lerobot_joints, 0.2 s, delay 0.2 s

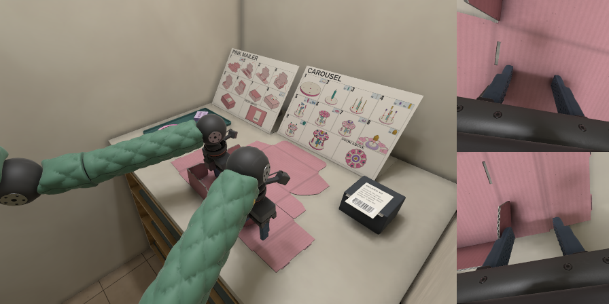R joints 14 5 -23 95 7 -99 23, 720 -81 56, 13 0 -99, 1 -100 0, 59. L joints 19 9 -21 84 11 -90 20, 791 153 16, 16 0 -99, 2 -100 0, 60. Torso joints 945. Base. Camera 429 -380 589, 48 66 -58, 80 -60 -3
{"right_j1.pos": 14.5, "right_j2.pos": 4.8, "right_j3.pos": -22.6, "right_j4.pos": 94.9, "right_j5.pos": 7.1, "right_j6.pos": -99.2, "right_j7.pos": 22.9, "right_grip.pos": 54, "left_j1.pos": 19.3, "left_j2.pos": 8.7, "left_j3.pos": -20.7, "left_j4.pos": 84.1, "left_j5.pos": 11.3, "left_j6.pos": -90.3, "left_j7.pos": 20.3, "left_grip.pos": 54, "t1.pos": 944.6, "forward.pos": 0.0, "left.pos": 0.0, "turn_left.pos": 0.0}

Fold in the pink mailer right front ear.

{"right_j1.pos": 14.1, "right_j2.pos": 1.3, "right_j3.pos": -25.7, "right_j4.pos": 91.2, "right_j5.pos": 4.0, "right_j6.pos": -96.0, "right_j7.pos": 25.6, "right_grip.pos": 54, "left_j1.pos": 19.1, "left_j2.pos": 8.6, "left_j3.pos": -20.9, "left_j4.pos": 83.0, "left_j5.pos": 10.9, "left_j6.pos": -88.5, "left_j7.pos": 20.3, "left_grip.pos": 54, "t1.pos": 943.5, "forward.pos": 0.2, "left.pos": 0.0, "turn_left.pos": 0.0}
